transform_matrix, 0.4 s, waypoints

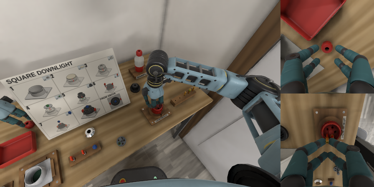R 417 -90 864, -1 0 -100, -91 -42 1, 3, tips 19 -10 131, 19 10 131, -19 7 130, -19 -5 130. L 406 517 824, 0 0 -100, 33 94 0, 35, tips 18 26 131, 19 -26 131, -19 -26 131, -19 26 131. Base. Head -6 53. Camera 127 -6 1324, 60 -6 -80, -10 -99 0
right matrix: 0.424 -0.906 -0.007 0.417 -0.906 -0.424 0.000 -0.090 -0.002 0.006 -1.000 0.864; gripper: 0.003; thumb: 0.019 -0.010 0.131; index: 0.019 0.010 0.131; middle: -0.019 0.007 0.130; ring: -0.019 -0.005 0.130
left matrix: -0.944 0.329 -0.001 0.406 0.329 0.944 0.001 0.517 0.002 0.000 -1.000 0.824; gripper: 0.035; thumb: 0.018 0.026 0.131; index: 0.019 -0.026 0.131; middle: -0.019 -0.026 0.131; ring: -0.019 0.026 0.131
base: 0.000 0.000 0.000
head: -0.100 0.919

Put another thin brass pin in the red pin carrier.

right matrix: 0.424 -0.905 0.001 0.417 -0.905 -0.424 -0.002 -0.090 0.002 0.000 -1.000 0.852; gripper: 0.000; thumb: 0.019 -0.005 0.129; index: 0.019 0.002 0.128; middle: -0.019 0.002 0.128; ring: -0.019 -0.001 0.128
left matrix: -0.944 0.329 -0.002 0.406 0.329 0.944 0.002 0.517 0.002 0.001 -1.000 0.824; index: 0.019 -0.025 0.131
